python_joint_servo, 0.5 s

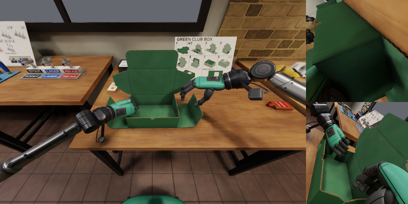R joints 62 69 -46 112 113 -55 -37, 493 -158 137, 7 31 -95, 37 87 31, 44, tips 15 17 124, 21 76 125, 4 77 125, -13 77 122, -28 79 109. L joints 30 56 -39 123 34 -24 -56, 555 114 56, 92 -1 -38, 2 100 1, 0, tips 17 -38 106, 19 -52 108, 7 -45 63, -10 -43 56, -22 -42 50. Torso joints 173. Base. Head 0 32. Camera 182 -1 438, 71 0 -70, 0 -100 0
right.servo_j([1.087, 1.204, -0.810, 1.959, 1.969, -0.954, -0.652])
right.gripper.move(0.044)
right.move_thumb(0.015, 0.017, 0.124)
right.move_index(0.021, 0.076, 0.125)
right.move_middle(0.004, 0.077, 0.125)
right.move_ring(-0.013, 0.077, 0.122)
right.move_little(-0.028, 0.079, 0.109)
left.servo_j([0.527, 0.970, -0.680, 2.146, 0.594, -0.423, -0.976])
left.gripper.move(0.000)
left.move_thumb(0.017, -0.038, 0.106)
left.move_index(0.019, -0.052, 0.108)
left.move_middle(0.007, -0.045, 0.063)
left.move_ring(-0.010, -0.043, 0.056)
left.move_little(-0.022, -0.042, 0.050)
torso.move(0.173)
base.move(0.000, 0.000, 0.000)
head.move(-0.001, 0.564)

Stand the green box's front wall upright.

right.servo_j([0.747, 1.126, -0.573, 1.487, 2.595, -1.223, -1.538])
right.gripper.move(0.045)
right.move_ring(-0.013, 0.076, 0.122)
left.servo_j([0.476, 0.955, -0.667, 2.128, 0.527, -0.364, -0.984])
left.move_thumb(0.020, -0.055, 0.095)
left.move_index(0.023, -0.035, 0.096)
left.move_little(-0.021, -0.042, 0.050)
